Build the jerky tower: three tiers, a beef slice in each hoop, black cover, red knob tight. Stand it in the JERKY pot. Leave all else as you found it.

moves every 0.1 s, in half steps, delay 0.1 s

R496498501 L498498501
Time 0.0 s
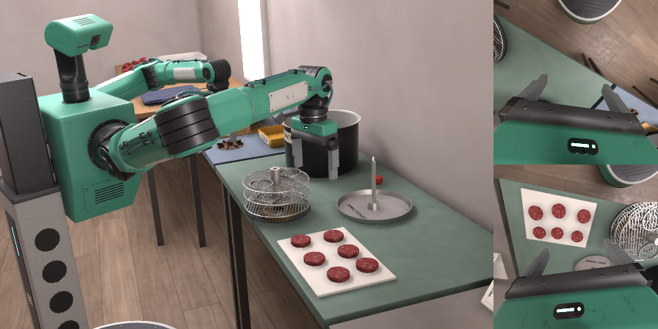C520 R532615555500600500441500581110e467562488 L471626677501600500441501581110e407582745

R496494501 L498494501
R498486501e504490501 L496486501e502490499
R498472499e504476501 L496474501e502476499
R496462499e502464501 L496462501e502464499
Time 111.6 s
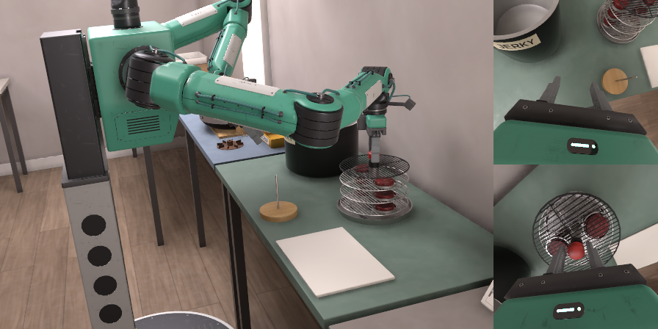C520 R578628605499600500514500401042e530573525 L502622652557582494490500400060e489529733

R498498501502380499500
R498496501500404500460
R496498501500452500460
R496498501500486500469
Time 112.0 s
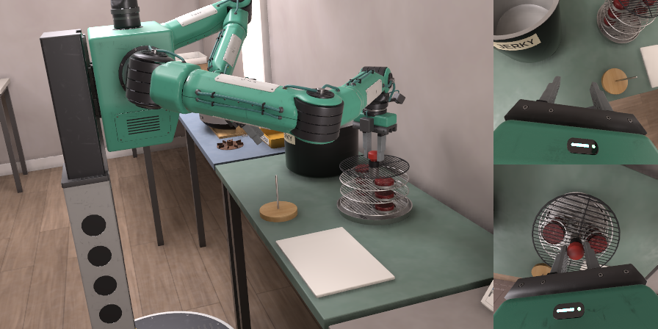C520 R578628605499600500571501430031e530571525 L502622652557582494490500400060e488529733

hold
hold
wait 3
R496498501500546500500
R496498501500592500500
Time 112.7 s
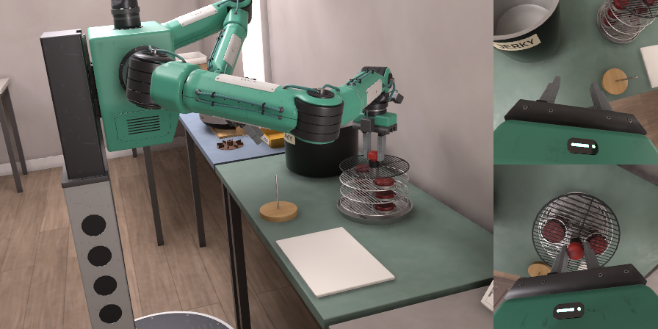C520 R578628605499600500569501428031e530572525 L502622652557582494490500400060e488529733

R496498501500612500500e502508506
R496498501498612501500
R496498501498614501500
R496498501498612501500
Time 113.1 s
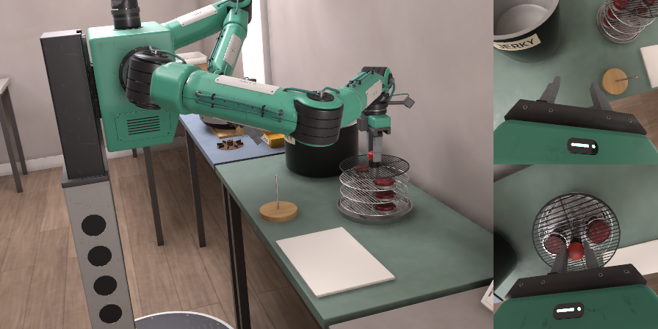C520 R578628605499600501496501400031e530574525 L502622652557582494490500400060e488529733

R496498501498612501500
R496498501498612501500e503506510
R496498501498614501500
R496498501496612501500
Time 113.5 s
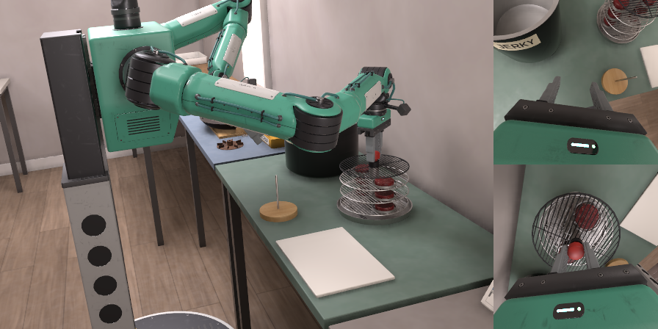C520 R578628605500600501424501435031e529576525 L502622652557582494490500400060e488529733

R496498501497612503500
R497498503499612502500
R497498503501614502500e500512508
R497498503501614502500
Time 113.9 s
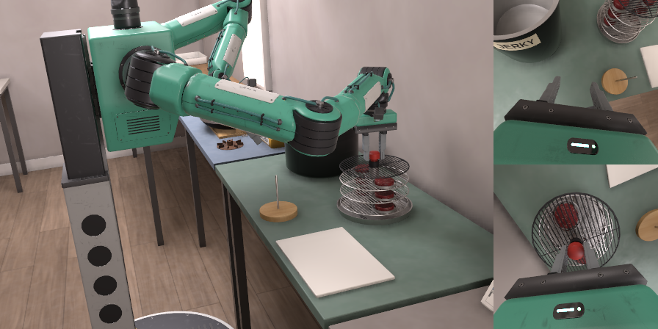C520 R578628605500600500401500511031e529579526 L502622652557582494490500400060e488529733

R497498503499614502500
R497498503501612502500
R497498503500612500500e500512508
R497498503500612500500
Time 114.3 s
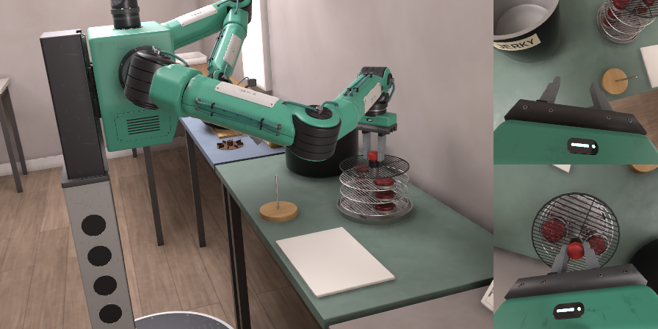C520 R578628605500600500441500581031e528582527 L502622652557582494490500400060e488529733

R497498503500612500500
R497498503500614500500
R497498503500614500500e498514509
R496496501498612501500
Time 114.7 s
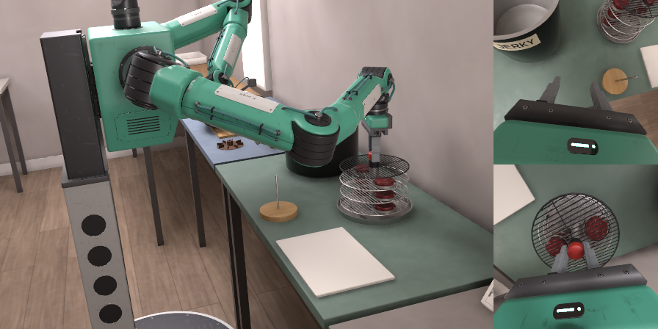C520 R578628605499600500509500600031e528584527 L502622652557582494490500400060e488529733

R496496501498612501500
R496496501498612501500
R496496501498614501500
R496496501498614501500e499516513
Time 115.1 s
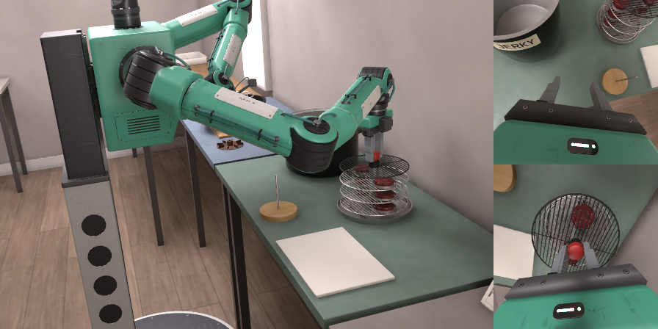C520 R578628605500600501585500553031e526589529 L502622653557582494490500400060e488529733

R496496501498614501500
R496496501498606501500
R496496501498568501500
hold
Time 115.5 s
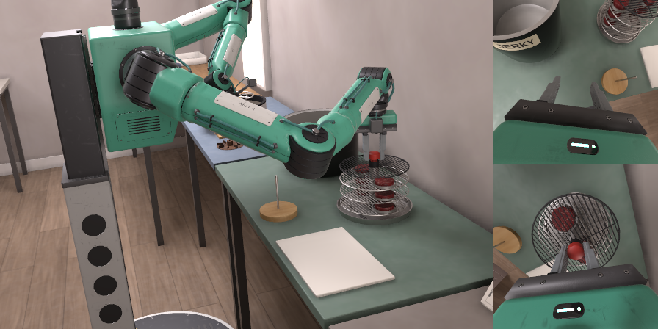C520 R578628605500600501598500479031e525593530 L502622652557582494490500400060e488529733

R496496501501504502500
hold
hold
R496496501501500502511
hold
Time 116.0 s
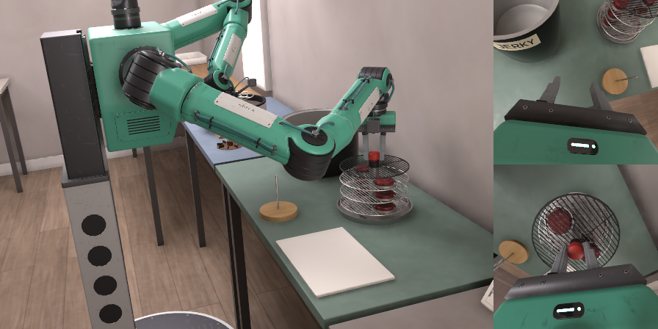C520 R578628605500600500597500474031e525593530 L502622652557582494490500400060e488529733

hold
hold
R498500501500492500500
R498500501500454500500
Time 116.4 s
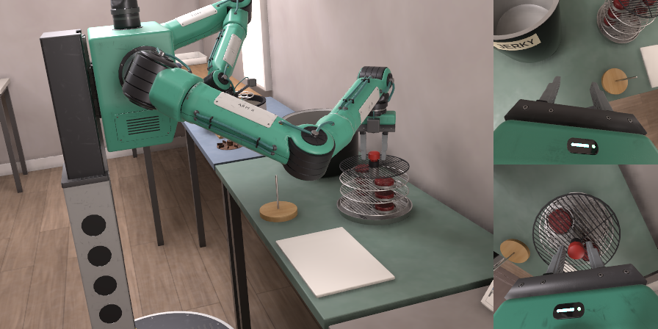C520 R578627605499600501597501475042e525593531 L502622652557582494490500400060e488529733

R498500501500414500500e507478496
R498498501500394500500
R498498501500390500500
R498500501500388500500
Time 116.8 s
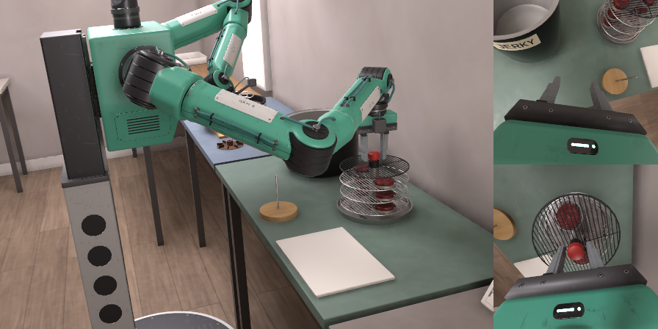C520 R578628605499600500594501535042e527589529 L502622652557582494490500400060e489529733

R498496501500388500500
R498496501500390500500e507478494
R498498501502388499500
R498496501500388500500
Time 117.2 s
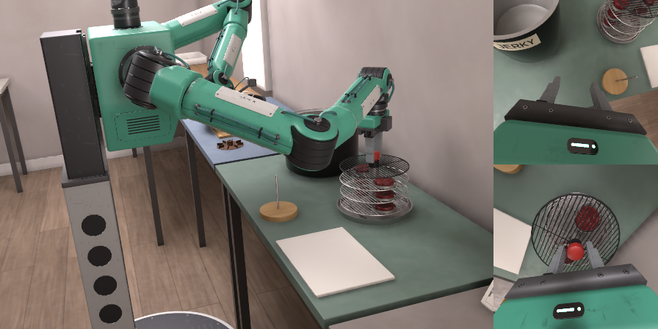C520 R578628605500600499539501592042e528585528 L502622652557582494490500400060e488529733

R496496501500390500500
R498498501500390500500e506480498
R498498499500388500500
R498496501500388500500
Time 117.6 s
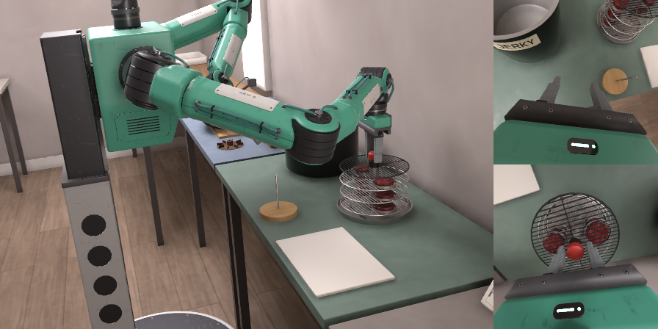C520 R578628605500600500459500591042e528581526 L502622652557582494490500400060e488529733

R496498501500390500500
R499498502500390500500
R499498502500388500500
R498498501500388500500e504482499
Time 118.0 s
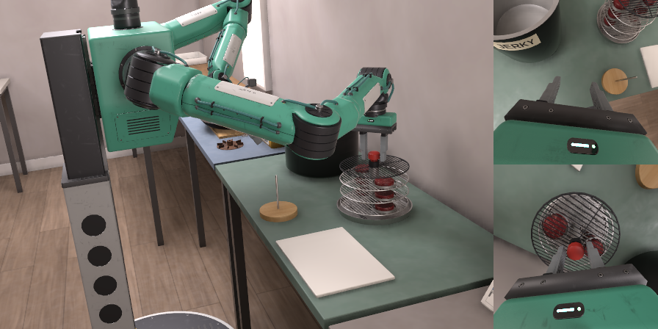C520 R578628605501600500410500543042e529579526 L502622652557582494490500400060e488529733

R498498501500396500460
R498496501500434500460
R496496501500474500466
hold
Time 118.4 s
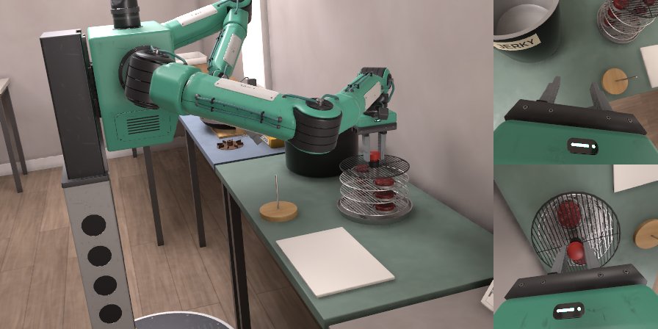C520 R578628605500600500403500475030e529577525 L502622652557582494490500400060e489529733

hold
hold
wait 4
R498496499500546500500
R498496499500590500500
